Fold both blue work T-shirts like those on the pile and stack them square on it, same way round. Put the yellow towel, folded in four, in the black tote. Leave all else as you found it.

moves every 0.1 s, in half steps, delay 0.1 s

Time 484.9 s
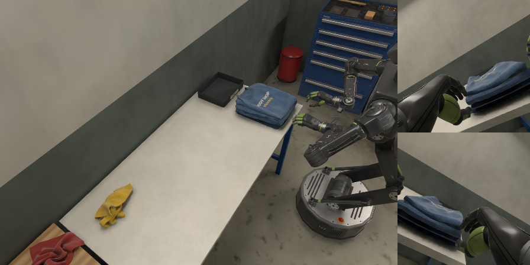C547 R666797592434570527444430544026t515526624i521567625m504567625r487567622l472569610e740759635 L637797549449570550563570466025t515473624i521433625m504434626r487433621l472430609e630766459

hold
R502496499i500501500m500501500r500501500l500501500 L502496499t500501500i500499500m500499500r500499500l500499500
R499476506497494492500 L490474497495506494500
R495452516493488483500t500498500m500502500r500502500l500502500 L478452497488512487500t500502500i500498500m500498500r500498500l500498500
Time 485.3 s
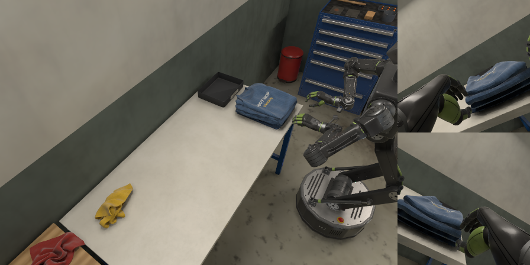C547 R665797592434570527444430544026t515526624i521567625m504567625r487567622l472570610e740759635 L637797550449570550563570466025t515473624i521433625m504433626r487433621l472430609e630765459

R493440520490486480500i500501500 L472440496484516482500
R493440520489486478500t500498500i500502500m500502500r500502500l501502500e529418533 L472438496484518482500t500502500i500498500m500497500r500498500l500498500e475414456
R493438518489486478500e530414527 L474438495485518483500m500498500e481412457
R491438519490486480500t501498500i500502500m500502500r500502500l500502500e532414523 L472438496485516483500t500502500i500498500r500498500
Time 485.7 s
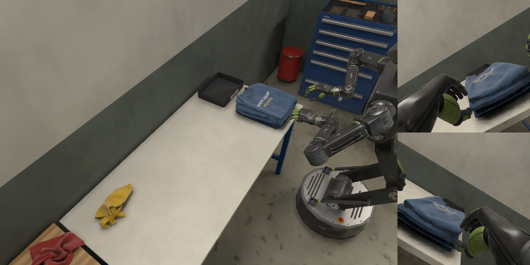C547 R664786596442580516431442543029t514525624i521569625m504569625r487569622l472571610e745745642 L632786549463580547566558453029t515475624i521431625m504431626r487431621l472428609e625751450

R483442527493488478500 L462440503481514484500
R470444537495492474500i500501500r500502500 L450442512478512487500m500499500l500498500
R462446543495494474500t500499500 L442444516476510488500i500499500r500499500
R460446544497494472500t500499500i500501500m500501500l500501500 L440444517476510488500t500501500i500499500m500498500r500499500
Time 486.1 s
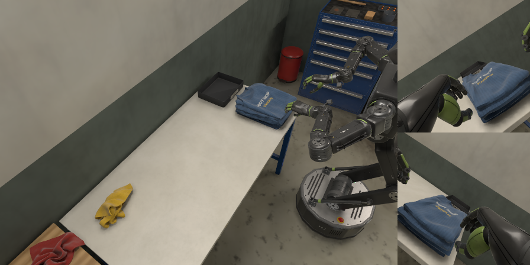C547 R660774601456589507419457539033t515523624i521571625m504571625r487571622l472573610e750727646 L624774550477589539566544438033t515477624i521429625m504430626r487429622l472427609e622734444

R462444543498492474500 L443444517476510488500
R464444542497492475500t500499500i500501500m500501500r500501500l500502500 L445444516478510487500t500502500i500499500r500499500l501499500
R464446542495494474500t500499500i500501500e478440491 L445444516476510488500i500499500
R464446542497494472500t500498500i500502500m500502500r500502500e468442487 L446444518477510489500i500498500m500499500r500498500l500498500e489450538
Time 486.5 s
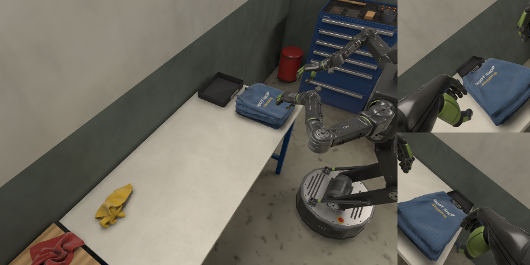C547 R651763611474596503410474535034t515522624i521572625m504572625r487572622l472574610e749714645 L611763553488596523564526427035t515478624i521428626m504428626r487428622l472426609e620722447

R463454540498498477500e462454486 L445454520480506490500
R463462537497502480500t500498500i500502500r500502500l500502500 L443462524482502489500t501502500i500498500m500498500r500498500l500498500
R463468537496504481500 L445468526482500489500
R461466539496504481500t500498500i500501500m500502500 L443466527481500491500t500502500i500498500m500498500r500499500l500498500
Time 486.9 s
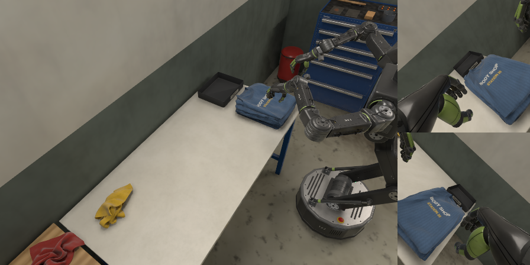C547 R643753620491600501406492534038t515520624i521574625m504574625r487574622l472576610e741703642 L598753557497600508562508422038t515479624i521426626m504427626r487426622l472424609e618713457

R461468539496506481500i500501500r500501500 L445468526482500493500i500499500r500499500l500499500
R465468536496506481500 L446468525484500492500
R478478521499502488500 L466478515491500494500
hold
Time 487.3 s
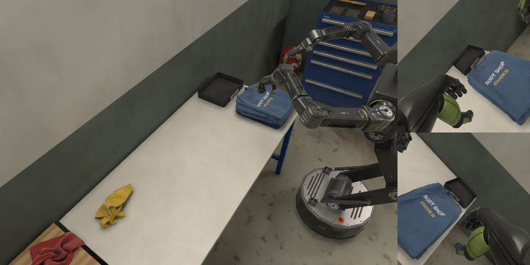C547 R635747628507600497407507537041t515519624i521575625m503575625r487575622l472577610e730700638 L586747562505600495561493421041t515481624i521425626m504425626r487425622l472422609e616708471

R503496498
hold
L503498500
hold
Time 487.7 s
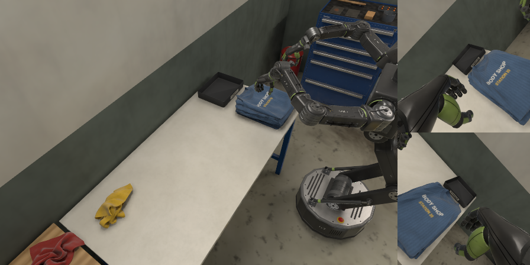C547 R634746629508600497407508537041t515519624i521575625m503576625r487576622l472577610e728699637 L584746563506600494561492421041t515481624i521425626m504425626r487424622l472422609e616708473

hold
R501502502
hold
hold
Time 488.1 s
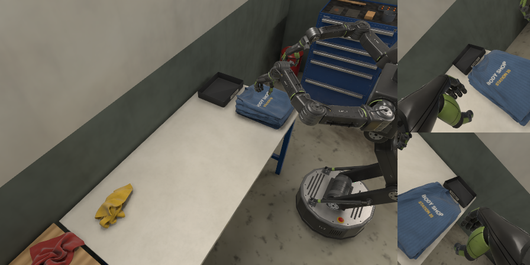C547 R634746629508600497408508537041t515519624i521575625m503576625r487576622l472577610e728699637 L584746563506600494561492421041t515481624i521425626m504425626r487424622l472422609e616708473

hold
hold
L502498499 B500502500
B502507501
B505515502
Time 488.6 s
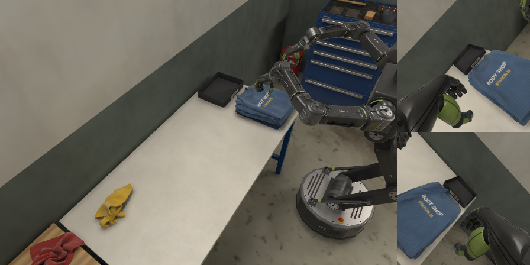C547 R634746629508600497408508537041t515519624i521575625m503576625r487576622l472577610e728700637 L584746563505600494561492421041t515481624i521425626m504425626r487424622l472422609e616708473

L498500494500500500500 B507523502
L494502492 B509531503
B512539504
B514545505
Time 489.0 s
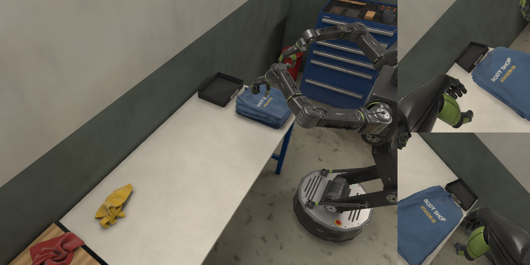C547 R626746623508600497407508536041t515519624i521575625m503576625r487576622l472577610e719699631 L577746556505600493562492422041t515481624i521425626m504425626r487424622l472422609e609708466

R500496497 B515551505
B516555506
B518560506
B518562507
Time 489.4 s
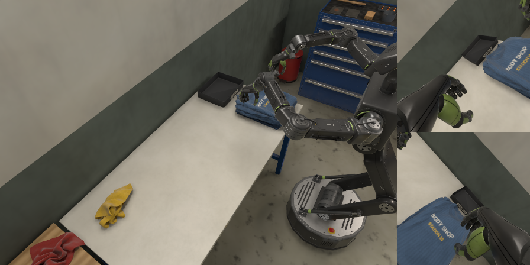C547 R606746607508600497407508535041t515519624i521575625m503576625r487576622l472577610e700699616 L558746540505600494563492423041t515481624i521425626m504425626r487424622l472422609e592708450

B519564507
B519564507
B519563507
B518561506
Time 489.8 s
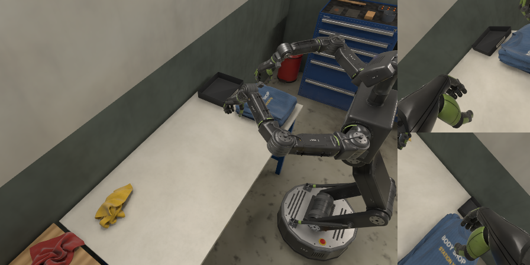C547 R582746586508600497406508533041t515519624i521575625m503576625r487576622l472577610e676699598 L535746518506600494565492424041t515481624i521425626m504425626r487424622l472422609e571708430

B517558506
B516555506
B515550505
B513543504
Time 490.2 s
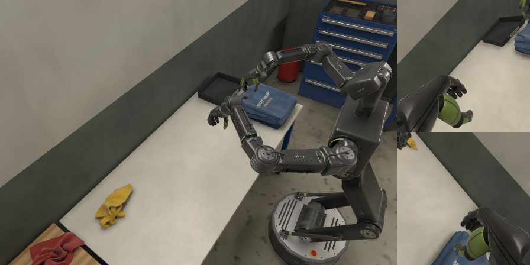C547 R560746566508600498405508531041t515519624i521575625m503576625r487576622l472577610e654699580 L515746497506600494566492425041t515481624i521425626m504425626r487424622l472422609e552708410

B511536504
B509529503
B507521502
B504513502
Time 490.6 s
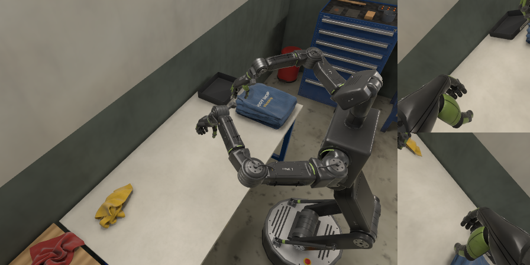C547 R546746553508600498405509530041t515519624i521575625m503576625r487576622l472577610e640699569 L502746484506600494567492426041t515481624i521425626m504425626r487424622l472422609e540708397

B502506501
B503505501
B507509501
B511516502
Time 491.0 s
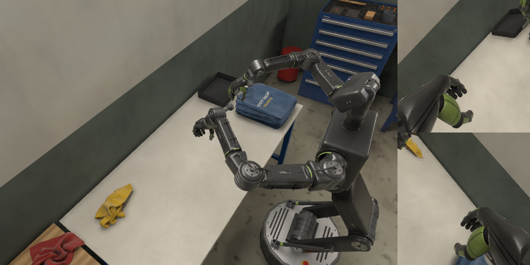C547 R543746551508600498405508530041t515519624i521575625m503576625r487576622l472577610e636699566 L499746481506600494567492426041t515481624i521425626m504425626r487424622l472422609e537708394

B516523504
B521530505
B525536506
B528541507
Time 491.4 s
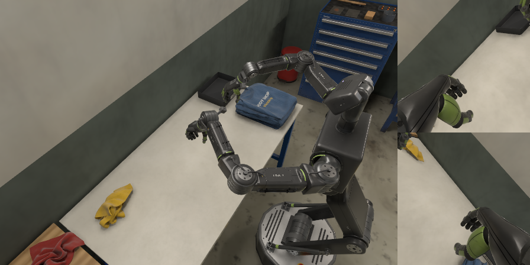C547 R531746545508600498405508529041t515519624i521575625m503576625r487576622l472577610e624700560 L488746475506600494568492427041t515481624i521425626m504425626r487424622l472422609e527708388

B531546508
B534549508
B537553509
B538555510
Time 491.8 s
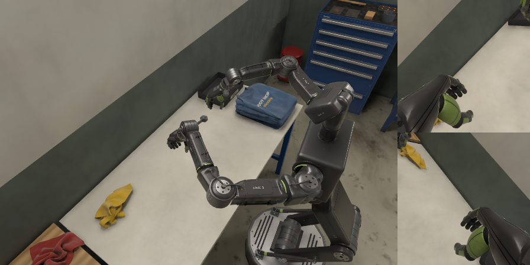C547 R508746532508600498404508527041t515519624i521575625m503576625r487576622l472577610e601700550 L466746461506600494570492429041t515481624i521425626m504425626r487424622l472422609e507708375

B540558510
B541559510
B541559510
B540558510
